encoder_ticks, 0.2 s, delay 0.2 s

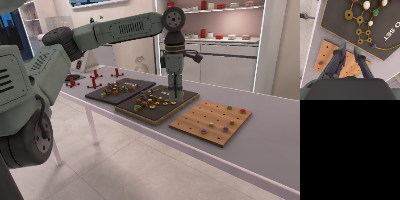R joints -28 109 79 103 69 96 5, 649 -214 74, 0 0 -100, 99 13 0, 22. Torso joints 577. Base. Camera 23 -373 346, 85 35 -40, 35 -93 -9
1733,3289,2947,3216,2835,3142,2101,22,577,0,0,2048

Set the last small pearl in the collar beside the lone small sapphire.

1867,3322,2975,3209,2806,3109,1900,22,577,0,0,2048
